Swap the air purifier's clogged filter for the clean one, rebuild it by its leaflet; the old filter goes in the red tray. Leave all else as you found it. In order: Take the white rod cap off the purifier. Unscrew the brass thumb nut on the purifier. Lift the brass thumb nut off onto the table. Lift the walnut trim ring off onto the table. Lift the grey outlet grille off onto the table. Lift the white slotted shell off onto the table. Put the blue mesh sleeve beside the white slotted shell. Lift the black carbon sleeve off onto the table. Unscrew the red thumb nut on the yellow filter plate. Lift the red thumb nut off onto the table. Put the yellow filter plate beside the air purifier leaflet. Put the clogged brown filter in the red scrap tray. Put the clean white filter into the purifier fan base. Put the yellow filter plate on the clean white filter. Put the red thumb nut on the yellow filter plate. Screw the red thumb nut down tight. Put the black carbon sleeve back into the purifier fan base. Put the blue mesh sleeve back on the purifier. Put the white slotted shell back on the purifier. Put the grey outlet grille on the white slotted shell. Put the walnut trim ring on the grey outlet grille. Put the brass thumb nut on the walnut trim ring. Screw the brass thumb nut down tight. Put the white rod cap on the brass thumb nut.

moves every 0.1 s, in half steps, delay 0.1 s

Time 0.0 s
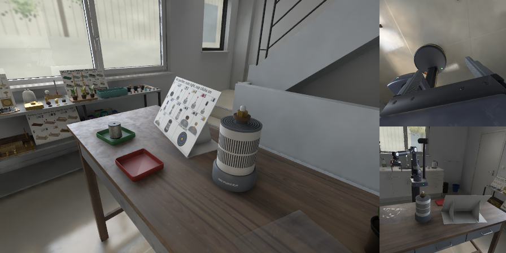C523 R433538219500600500570500429110e351462231

hold
R500494500
R500480500e500482500
R500464500e500464500
R498460501e500456500
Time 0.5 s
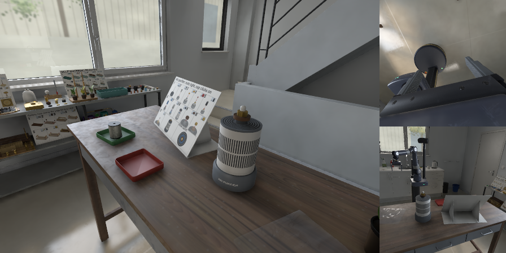C523 R434535219500600500570500429110e351461231

R498468501e500462500
R500482500e500480500
hold
hold
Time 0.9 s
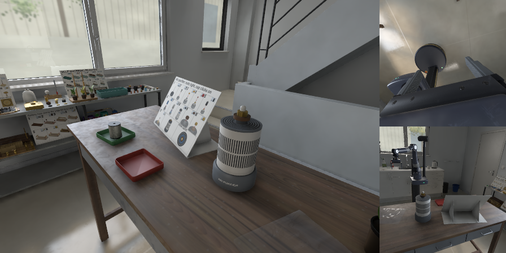C523 R434530219500600500570500429110e351453231

hold
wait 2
B503500500
B509500499
B518499498
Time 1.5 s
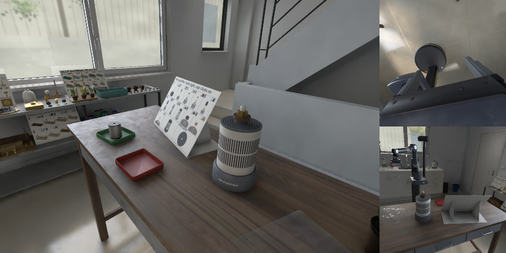C523 R434529219501600500570500429110e351453231

B527499497
B535499497
B541499496
B548498495
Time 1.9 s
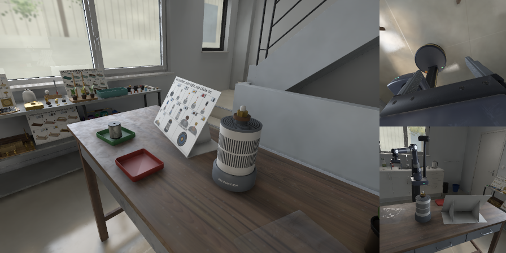C523 R442530225501600500570500428110e359453238

B554498494
B560498494
B564498494
B566498493
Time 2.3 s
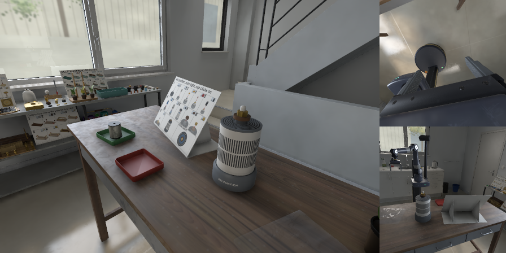C523 R459529239501600500568500427110e377453253

B569497493
B570497493
B570498493
B569498493
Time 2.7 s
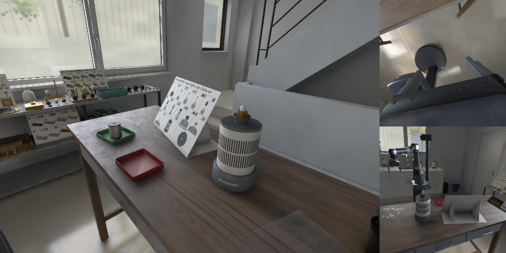C523 R481530256501600500567500426110e399453272

B566498493
B565497494
B560498494
B554498494
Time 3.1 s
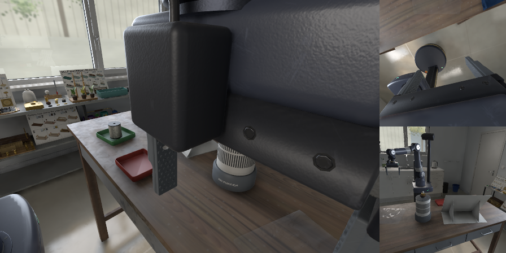C523 R503530273500600500565500424110e422453290

B548498495
B542499496
B535499497
B526499497
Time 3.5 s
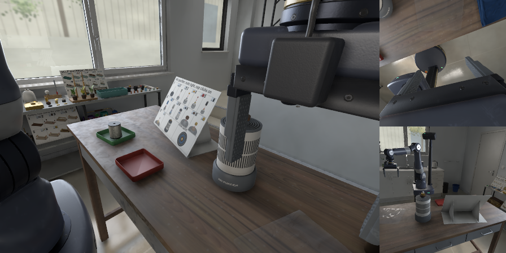C523 R522530286500600500564500423110e441453306

B518499498
B510500499
hold
hold
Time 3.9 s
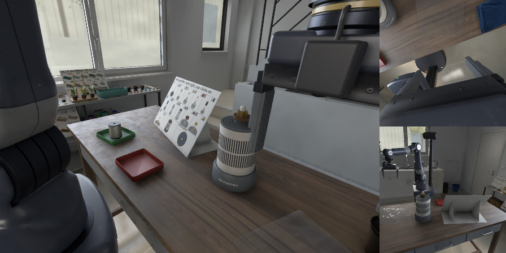C523 R527530289500600500564500423110e445453309

hold
hold
hold
R502500523500500500460
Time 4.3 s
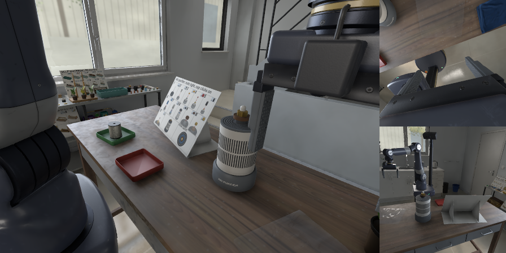C523 R527530289500600500564500423110e445453309

R504500547500500500460
R507500574500502500460
R509502592500502500460
R510502600500502500460
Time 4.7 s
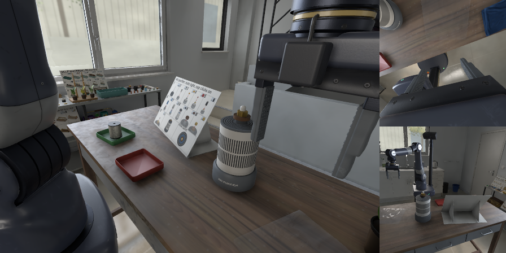C523 R528530301500600500563500422082e445453311

R510502600500504500460
R511502602
R511504602502502499500
R509504603502504499500
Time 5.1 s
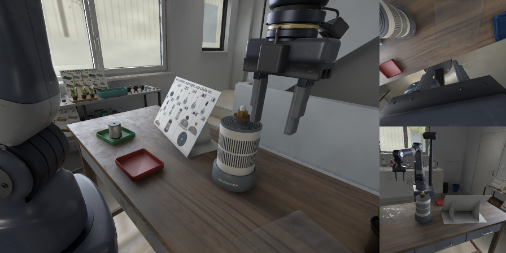C523 R530530324500600500561499421046e447454315

R510502600
R511502602500502500500
R511502602500504500500
R510502600
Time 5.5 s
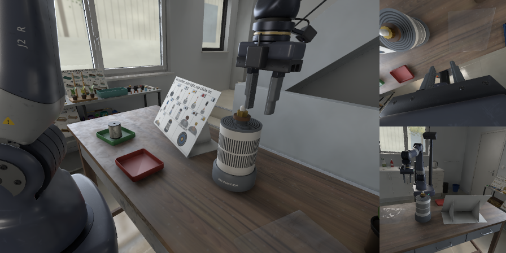C523 R532531347500600499559499420038e452455321

R510502600502502499500
R510502600502502499500
R510502600502504499500
R510502596
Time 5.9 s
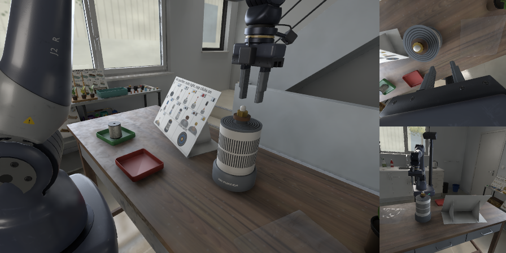C523 R535532369500600499558499418038e459459329

R508502588500502500500
R506502566
R503500539
R502498516
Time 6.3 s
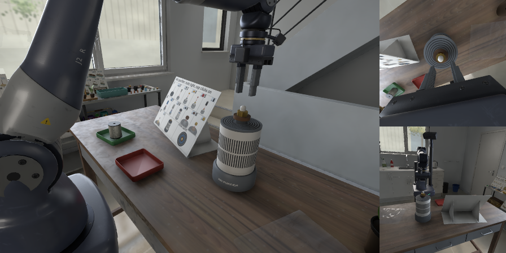C523 R536532386500600499556499417038e466464339

hold
hold
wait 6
R497498497
hold
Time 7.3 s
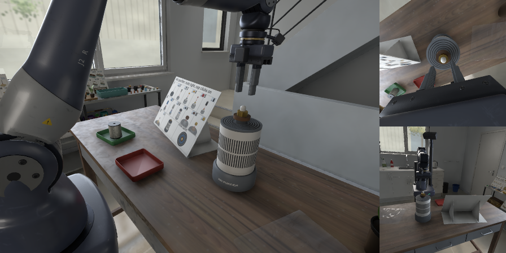C523 R536532388500600499556499417038e466465340

R499498496
hold
hold
R499518498
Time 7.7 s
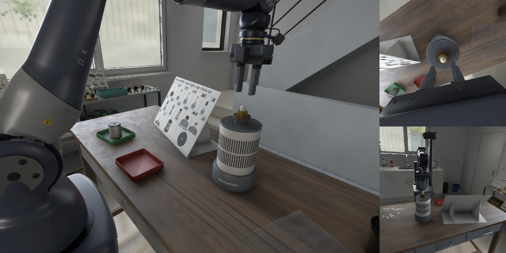C523 R536532387500600499556499417038e466465340

R501540497
R503550497
R502548495502502499500
R501536496
